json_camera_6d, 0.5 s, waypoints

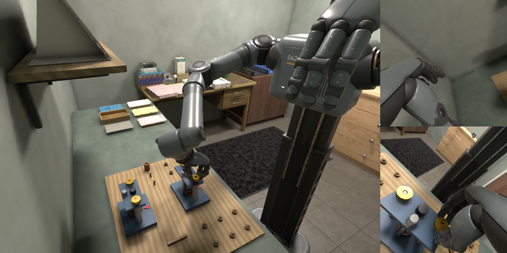R 19 184 759, -2 88 48, 80 -27 53, 22, tips 16 29 123, 26 69 124, 6 66 124, -13 40 64. L 191 -62 303, -1 87 48, 76 -31 58, 96, tips 17 13 122, 29 -106 123, 6 -107 125, -18 -107 121. Base. Camera 674, 1 -88 -48
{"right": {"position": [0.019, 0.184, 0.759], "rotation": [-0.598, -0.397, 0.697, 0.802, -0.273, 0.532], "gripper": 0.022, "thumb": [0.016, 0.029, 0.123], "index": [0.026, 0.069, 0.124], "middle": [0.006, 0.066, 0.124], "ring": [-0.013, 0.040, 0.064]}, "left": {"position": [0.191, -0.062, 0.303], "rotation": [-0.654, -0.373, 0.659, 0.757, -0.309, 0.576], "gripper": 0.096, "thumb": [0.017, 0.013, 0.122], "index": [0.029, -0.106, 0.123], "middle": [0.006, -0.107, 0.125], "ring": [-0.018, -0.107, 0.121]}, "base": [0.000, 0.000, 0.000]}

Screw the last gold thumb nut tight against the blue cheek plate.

{"right": {"position": [0.009, 0.183, 0.759], "rotation": [0.481, -0.415, 0.772, 0.876, 0.243, -0.416], "gripper": 0.006, "thumb": [0.018, 0.038, 0.120], "index": [0.025, 0.062, 0.122], "middle": [0.006, 0.059, 0.122], "ring": [-0.013, 0.040, 0.059]}, "left": {"position": [0.190, -0.063, 0.304], "rotation": [-0.654, -0.372, 0.659, 0.757, -0.310, 0.576], "gripper": 0.096, "thumb": [0.017, 0.013, 0.122], "index": [0.029, -0.106, 0.123], "middle": [0.006, -0.107, 0.125], "ring": [-0.018, -0.107, 0.121]}, "base": [0.000, 0.000, 0.000]}
